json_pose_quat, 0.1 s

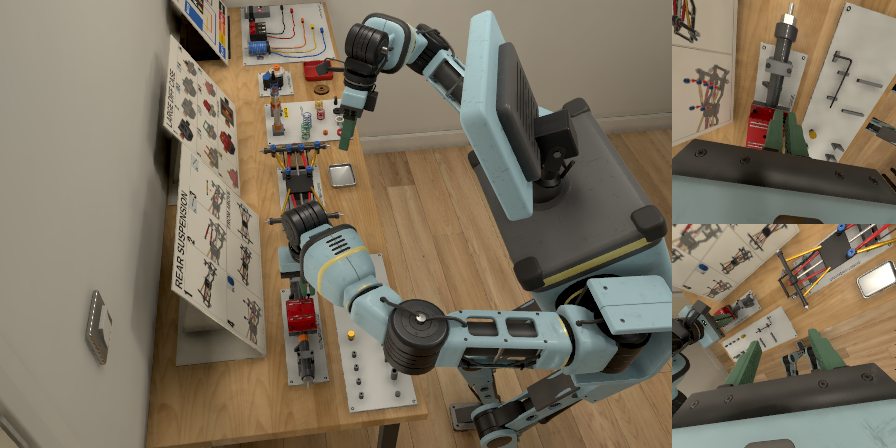R 451 -286 304, 21 21 -95, -28 -92 -27, 66. L 565 -35 101, 0 0 -100, -100 -1 0, 5. Base. Camera 603 755 1147, -8 -68 -73, -99 12 0
{"right": {"position": [0.451, -0.286, 0.304], "rotation": [0.123, -0.976, 0.156, -0.087], "gripper": 0.066}, "left": {"position": [0.565, -0.035, 0.101], "rotation": [0.001, -0.712, 0.702, -0.001], "gripper": 0.005}, "base": [0.000, 0.000, 0.000]}

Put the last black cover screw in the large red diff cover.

{"right": {"position": [0.451, -0.285, 0.304]}, "left": {"position": [0.564, -0.034, 0.096], "gripper": 0.000}}
